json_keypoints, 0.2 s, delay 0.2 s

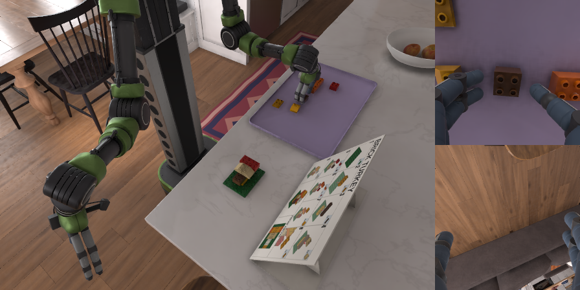R 387 -744 183, 27 -40 -88, 94 -6 32, 126, tips 0 -75 146, 12 74 147, -12 74 147. L 494 240 32, 0 0 -100, 4 100 0, 54, tips 0 35 146, 12 -36 147, -12 -36 147. Base. Camera 827 -681 872, -43 45 -78, 78 63 -7
{"right": {"points": [354.2, -696.7, 288.6, 317.6, -739.5, 159.9, 455.7, -748.9, 206.7], "thumb": [0.0, -74.9, 145.6], "index": [11.5, 73.7, 146.7], "middle": [-11.5, 73.7, 146.7]}, "left": {"points": [494.3, 239.7, 152.0, 495.7, 276.8, 32.0, 492.6, 202.8, 31.9], "thumb": [0.0, 35.2, 145.6], "index": [11.5, -35.8, 146.8], "middle": [-11.5, -36.1, 146.9]}, "base": [0.0, 0.0, 0.000]}

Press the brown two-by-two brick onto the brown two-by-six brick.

{"right": {"index": [11.5, 73.6, 146.8], "middle": [-11.5, 73.6, 146.8]}, "left": {"points": [494.0, 239.6, 146.5, 495.2, 267.0, 26.6, 492.9, 212.3, 26.5], "thumb": [0.0, 31.7, 145.2], "index": [11.5, -30.5, 146.6], "middle": [-11.5, -30.9, 146.7]}, "base": [-0.1, 0.1, 0.000]}
